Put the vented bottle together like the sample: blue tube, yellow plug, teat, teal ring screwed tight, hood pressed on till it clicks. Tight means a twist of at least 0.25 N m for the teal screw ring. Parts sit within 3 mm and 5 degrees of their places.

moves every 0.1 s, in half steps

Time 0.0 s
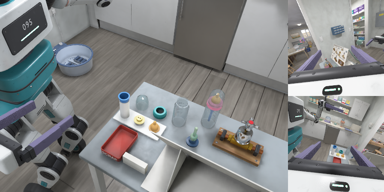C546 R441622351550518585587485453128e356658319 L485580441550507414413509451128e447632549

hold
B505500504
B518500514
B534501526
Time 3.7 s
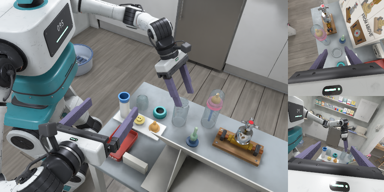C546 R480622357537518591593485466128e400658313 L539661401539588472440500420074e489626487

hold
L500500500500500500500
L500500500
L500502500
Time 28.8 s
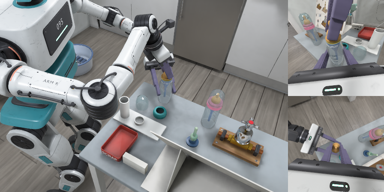C546 R526661435537591518543500410030e473614354 L526682428522544413403500476057e457654539

hold
hold
R500502500499498502521
R500500500
R500500500500500500500
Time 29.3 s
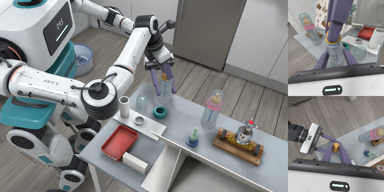C546 R526661435536592518544500410035e473614355 L526682428522544413403500476057e457654539

hold
hold
hold
hold
R498468499499500502500
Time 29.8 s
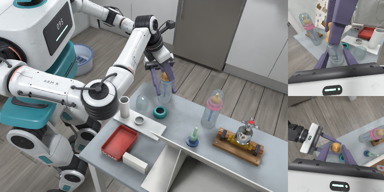C546 R526661435536592518544500410050e473614355 L526682428521544413403500476057e457654539

R497438492498498506500
R490442458493494510500
R481470422488492517515
R479516417489490521500
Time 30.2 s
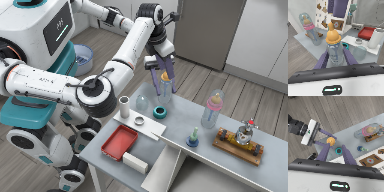C546 R523651423527595514548499412050e472607351 L526682428521544413403500476057e457654539

R482560431489488521500
R486590452487490520500
R489602469486490522500
R490606483487490520500
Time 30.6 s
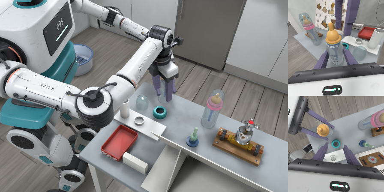C546 R520671414509599506555500417065e471614348 L526682428522544413403500476057e457654539

R492602488488490519500
R494584493490492513500
R497562497494496508500
R498534499
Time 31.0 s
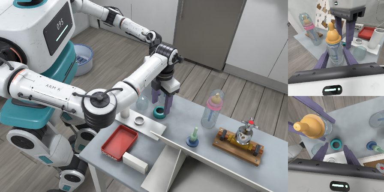C546 R519688412500600500559500419065e472621353 L526682428521544413403500476057e457654539

hold
R500500500500500500500
hold
hold
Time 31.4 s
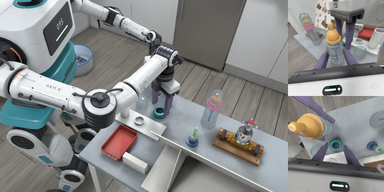C546 R519688412500600500559500419065e472622354 L526682428521544413403500476057e457654539

R498518499
R498536499498498499500
R499538497
R500528500
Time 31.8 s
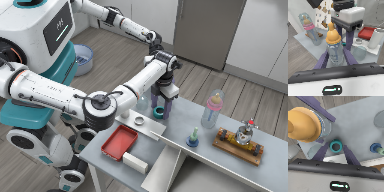C546 R518695412500600499560500420065e471624354 L526682428521544413403500476057e457654539

R500516500
R500506500
hold
R500500500500500500486
hold
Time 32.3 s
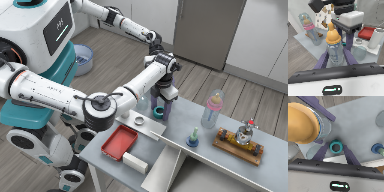C546 R518696412500600499560500420065e471625354 L526682428521544413403500476057e457654539

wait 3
R500500500500500500495
hold
hold
R500468500500496500500
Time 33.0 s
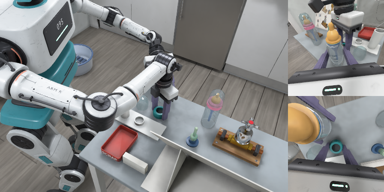C546 R518696412500600499560500420055e471625354 L526682428521544413403500476057e457654539

R500436500500488500500
R500416500500478500500
R501412503500468500500
R500410504500464500500
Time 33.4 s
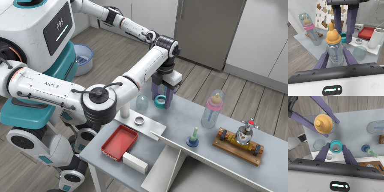C546 R519677413501600500574499433055e472617353 L526682428521544413403500476057e457654539

R501408507499462502500
R502410512499462502500
R504410517500464500500
R507414525500464500500e506442535
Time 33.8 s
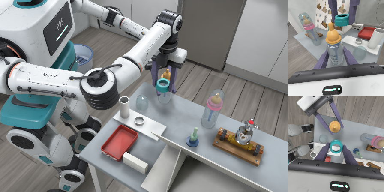C546 R519657416500600500590500457055e474606357 L526682428521544413403500476057e457654539

R510422537500464500500e502438545
R517450557500464500500e504456567
R521482572500464500500
R519520567500464500500
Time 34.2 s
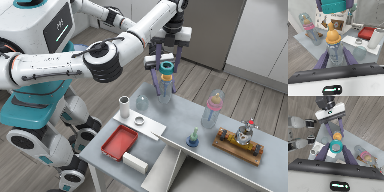C546 R523648429499600500599501484055e475597371 L526682428521544413403500476057e457654539

R515548550501466498500
R510560526501476498500
R505556509501488498500
R501534503
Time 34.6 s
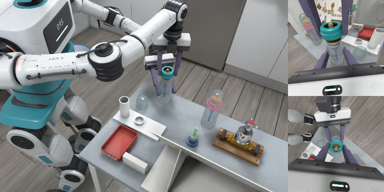C546 R524660434500600500600500499055e475602378 L526682428521544413403500476057e457654539

R500510500501498498500
hold
hold
R502502496
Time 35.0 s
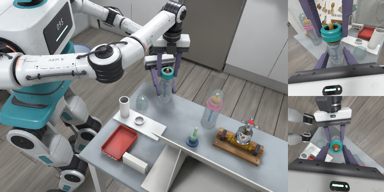C546 R524661434501600500600499500055e475603377 L526682428521544413403500476057e457654539

R500504496
R500506496
R501508498
R500512500
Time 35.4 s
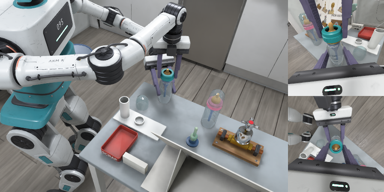C546 R525662433500600500600500500055e475603377 L526682428521544413403500476057e457654539

R499516502
R500518500
R501524498
R500524500
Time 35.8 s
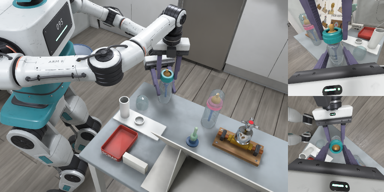C546 R524664433500600501600500500056e475604376 L526682428522544413403500476057e457654539

hold
R502506501
hold
R500500500499508502500
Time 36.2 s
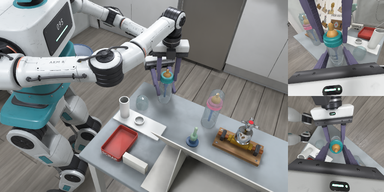C546 R524666433500600500600500499055e475605376 L526682428521544413403499476057e457654539

R500500500499544502500
R498502499500582500500
R499502497500600500500
R501502498500602500500
